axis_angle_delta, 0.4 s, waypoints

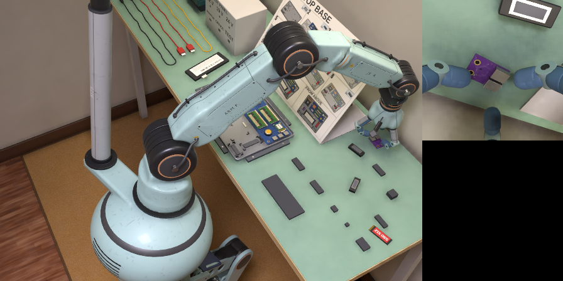R 514 -282 26, 8 4 -100, 32 94 6, 44, tips 0 -31 134, 26 15 133, -26 15 133. Base. Camera -512 -629 1199, 44 45 -78, 71 -70 0

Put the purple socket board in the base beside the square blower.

position: 0.0 -0.6 -0.7; rotation: -0.50 0.81 -0.31 4.6; gripper: 4.5; thumb: 0.0 0.1 -0.1; index: 0.1 0.0 0.0; middle: -0.1 0.0 0.0
base: 0.0 -0.1 0.0
